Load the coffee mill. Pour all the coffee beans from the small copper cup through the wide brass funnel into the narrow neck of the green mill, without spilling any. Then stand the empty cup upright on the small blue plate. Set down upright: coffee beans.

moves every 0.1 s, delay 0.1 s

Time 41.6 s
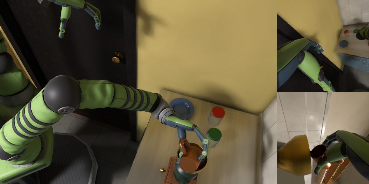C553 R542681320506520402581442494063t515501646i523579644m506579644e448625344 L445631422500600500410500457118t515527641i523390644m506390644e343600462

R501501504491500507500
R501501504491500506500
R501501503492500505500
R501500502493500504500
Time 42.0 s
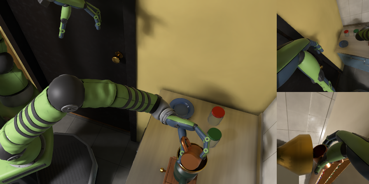C553 R543681322505510401586448499063t515501646i523579644m506579644e449627347 L445631422500600500410500457118t515527641i523390644m506390644e343600462

R500500501
hold
hold
hold
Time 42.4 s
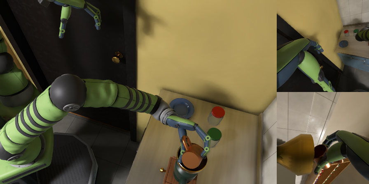C553 R544681322505505400587451501063t515501646i523579644m506579644e450628348 L445631422500600500410500457118t515527641i523390644m506390644e343600462

hold
hold
hold
hold
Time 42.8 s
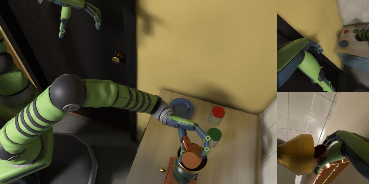C553 R544681322505505400587451501063t515501646i523579644m506579644e450628348 L445631422500600500410500457118t515527641i523390644m506390644e343600462

R498496502502499499500
R498492506504499497500
R498488517508499495500
R499487528512499492500
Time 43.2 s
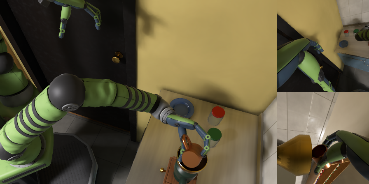C553 R543679323505508400586449501063t515501646i523579644m506579644e450627348 L445631422500600500410500457118t515527641i523390644m506390644e343600462

R500489539516498489500
R500493545519497487500
R501498548520497487500
R501502548521497487500
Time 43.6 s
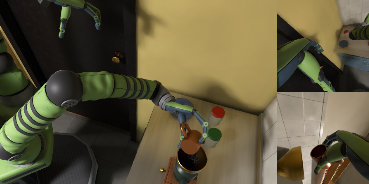C553 R544677333509521403581442494063t515501646i523579644m506579644e448626350 L445631422500600500410500457118t515527641i523390644m506390644e343600462

R501506548521498487500
R501510547521498487500
R502513545521498487500
R502515544521497487500
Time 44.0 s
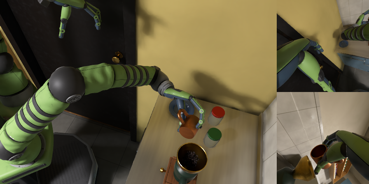C553 R545680349516542410572433482063t515501646i523579644m506579644e448627354 L445631422500600500410500457118t515527641i523390644m506390644e343600462

R502517544521497487500
R503519542521497488500
R503521541521497488500
R504523540521497488500
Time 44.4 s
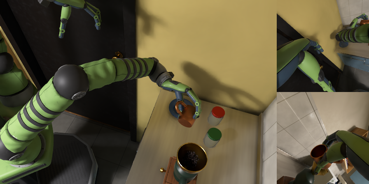C553 R547686364526558423562429467063t515501646i523579644m506579644e450629359 L445631422500600500410500457118t515527641i523390644m506390644e343600462

R503525538521497488500
R503526537522497488500
R504528536522498489500
R504529535522497489500
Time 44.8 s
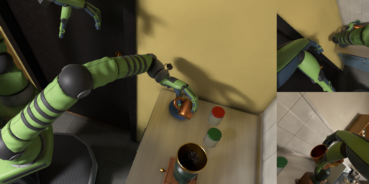C553 R549695379538572442553431451063t515501646i523579644m506579644e452632362 L445631422500600500410500457118t515527641i523390644m506390644e343600462

R504531534522497489500
R504532533522497489500
R504533532522498489500e510515503
R504534531522498489500
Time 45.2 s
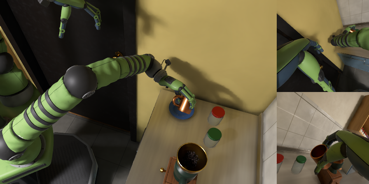C553 R552706392549578461547439436063t515501646i523579644m506579644e454636365 L445631422500600500410500457118t515527641i523390644m506390644e343600462

R505535530523497489500
R504536530523497490500
R504537528523497490500
R504539528522497490500
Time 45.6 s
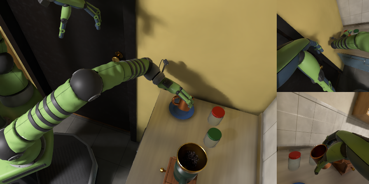C553 R554717403560578483542451423063t515501646i523579644m506579644e458641366 L445631422500600500410500457118t515527641i523390644m506390644e343600462

R505539526522497490500
R505540526522497490500
R504541523523497491500
R503543522523497491500
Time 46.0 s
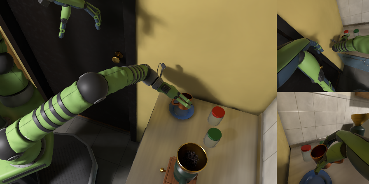C553 R557730413569573503540467414063t514501646i523579644m506579644e461647367 L445631422500600500410500457118t515527641i523390644m506390644e343600462

R503542518522497492500
R502540515520498492500
R501532509515498494500
R500523505511499496500
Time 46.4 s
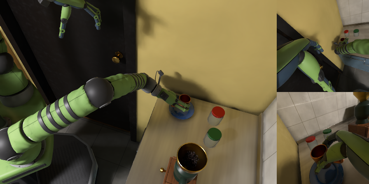C553 R559741419574564520540482410063t514501646i523579644m506579644e465655368 L445631422500600500410500457118t515527641i523390644m506390644e343600462

R499512502
R499506500
hold
hold
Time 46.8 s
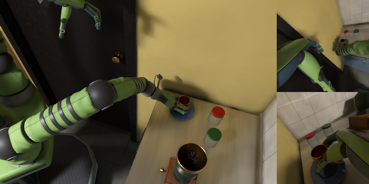C553 R559747421576559527540489409063t514501646i523579644m506579644e467658368 L445631422500600500410500457118t515527641i523390644m506390644e343600462

hold
R499503500
R499508500501500500500
R499515500t503526503
R499519500
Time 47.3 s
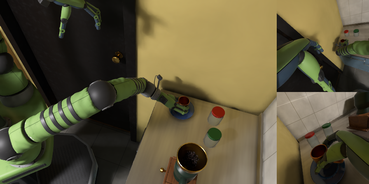C553 R559748421576559527540490409063t514501646i523579644m506579644e467659369 L445631422500600500410500457118t515527641i523390644m506390644e343600462

R499517500
R499513500
R498508500
hold
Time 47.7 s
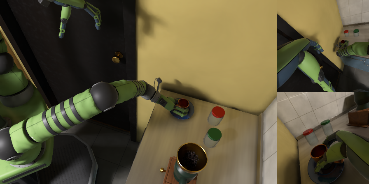C553 R559754421576559527540490409062t516502647i523579644m506579644e468663370 L445631422500600500410500457118t515527641i523390644m506390644e343600462

hold
hold
R499500500t500518502i499484497m500490498
Rt500506501i500495499m500497499
R499499500t500499500i500501500m500501500
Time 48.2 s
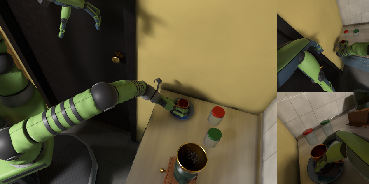C553 R559754421576559527540490409062t516502647i523579644m507579644e468663370 L445631422500600500410500457118t515527641i523390644m506390644e343600462

Rt500499500m500501500
R500498500t500499500i499501500m500501500
R499497499t501499500i500502500m500502500
R495494498t501495499i500507500m500507500
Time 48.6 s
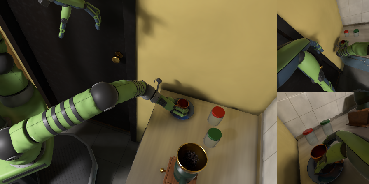C553 R559754421576559527540490409067t515500646i523581644m507581645e468663370 L445631422500600500410500457118t515527641i523390644m506390644e343600462

R489489495t500487498i500514499m500513499
R479480491t499483497i500516499m500516499
R470470486t500483497i500516499m499517499
R461461482t500483496i500516500m499516500e485456476
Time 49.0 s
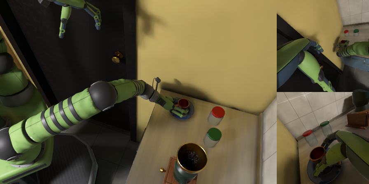C553 R557752420576559527540490409085t516492645i523592644m507591644e467659368 L445631422500600500410500457118t515527641i523390644m506390644e343600462

R455456480t500489497m500511500
R455456479m500506500
R458458481i500501500
R467467485
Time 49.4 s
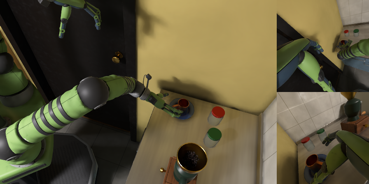C553 R543738414576559528540490409118t515473641i523610644m506610644e461645361 L445631422500600500410500457118t515527641i523390644m506390644e343600462

R476477489
R486488494
R493494497
hold
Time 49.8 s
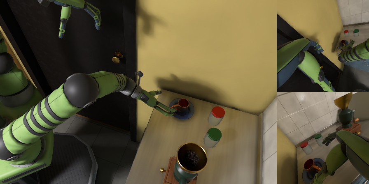C553 R534728410576559527540490409118t515472641i523610644m506610644e456635356 L445631422500600500410500457118t515527641i523390644m506390644e343600462

hold
hold
hold
hold
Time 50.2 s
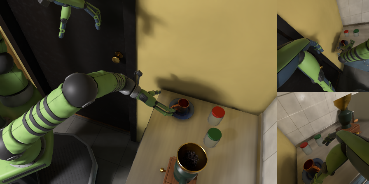C553 R534728410576559527540490409118t515472641i523610644m506610644e455635356 L445631422500600500410500457118t515527641i523390644m506390644e343600462

hold
hold
hold
hold
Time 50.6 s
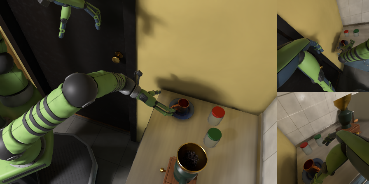C553 R534728410576559527540490409118t515472641i523610644m506610644e455635356 L445631422500600500410500457118t515527641i523390644m506390644e343600462

done
